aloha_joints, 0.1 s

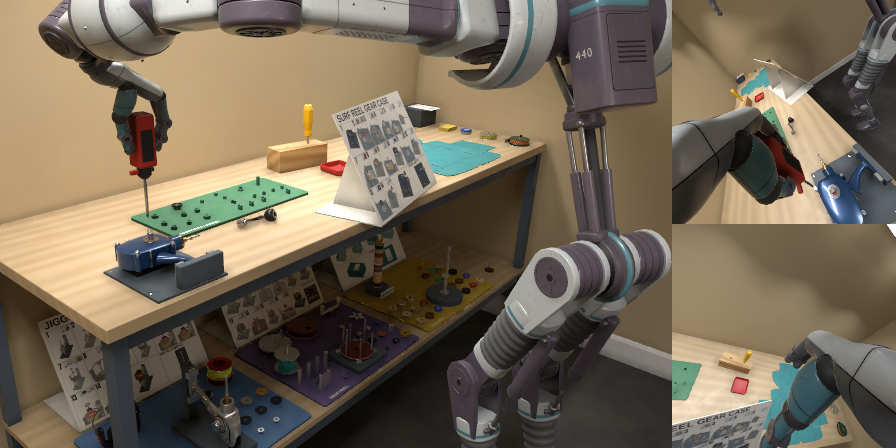R joints 120 21 -62 112 70 -114 81, 598 68 567, 0 0 -100, 100 0 0, 119, tips 21 -14 152, 30 130 154, 6 130 155. L joints 86 108 -78 82 135 -82 -97, 355 787 256, -2 2 -100, -41 91 2, 36, tips 19 -28 153, 30 -83 154, 7 -86 154. Torso joints 498. Base. Camera -923 989 584, 83 -42 -37, -44 -90 3
[1.495, 1.879, -1.368, 1.436, 2.359, -1.439, -1.700, 0.30, 0.019, -0.028, 0.153, 0.030, -0.083, 0.154, 0.007, -0.086, 0.154, 2.086, 0.361, -1.090, 1.956, 1.223, -1.991, 1.409, 1.00, 0.021, -0.014, 0.152, 0.030, 0.130, 0.154, 0.006, 0.130, 0.155, 0.498, 0.000, 0.000, 0.000]

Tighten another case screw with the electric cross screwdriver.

[1.493, 1.874, -1.370, 1.434, 2.357, -1.445, -1.712, 0.17, 0.024, -0.063, 0.143, 0.030, -0.062, 0.147, 0.007, -0.073, 0.150, 2.085, 0.362, -1.089, 1.957, 1.223, -1.991, 1.409, 1.00, 0.021, -0.014, 0.152, 0.030, 0.130, 0.154, 0.006, 0.130, 0.155, 0.498, 0.000, 0.000, 0.000]
